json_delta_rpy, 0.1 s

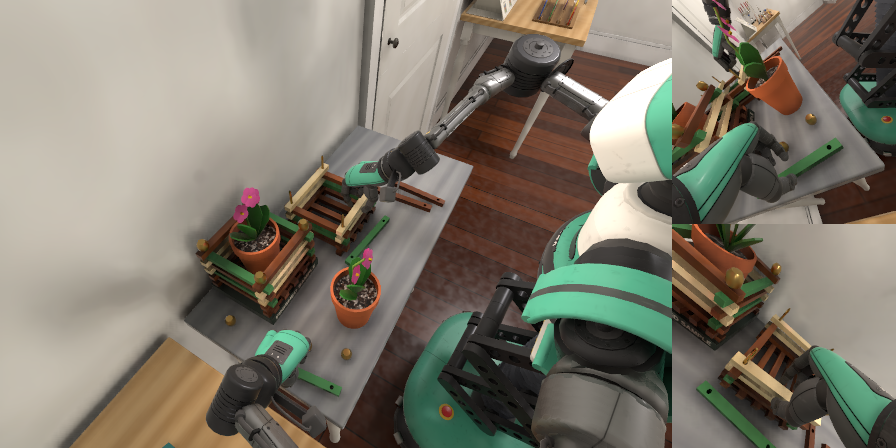R 524 58 899, 3 -1 -100, 98 18 2, 11, tips 15 29 124, 15 66 126, 7 43 70, -10 41 63, -22 40 56. L 410 414 841, -1 0 -100, -25 97 1, 11, tips 15 -29 124, 15 -65 125, 6 -43 74, -10 -40 66, -21 -39 60. Base. Camera 242 513 1514, 37 -49 -79, -80 -60 0

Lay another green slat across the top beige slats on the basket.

{"right": {"position": {"x": -1.8, "y": -0.9, "z": 5.3}, "middle": {"middle_x": -0.4, "middle_y": -0.2, "middle_z": 1.1}, "ring": {"ring_x": 0.0, "ring_y": -1.1, "ring_z": 1.1}}}
